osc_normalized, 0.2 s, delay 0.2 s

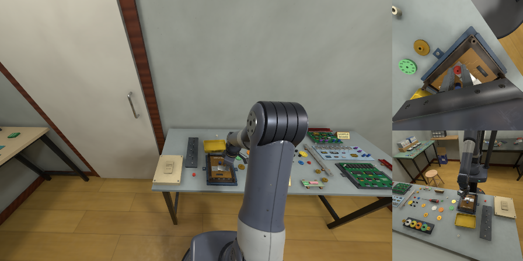R 478 -25 852, 0 0 -100, -88 47 -1, 19. Base. Camera 26 154 1505, 77 1 -64, 2 -100 0

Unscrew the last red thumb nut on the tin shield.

[0.000, 0.000, 0.000, -0.002, 0.000, 0.694, 0.76, 0.000, 0.000, 0.000]
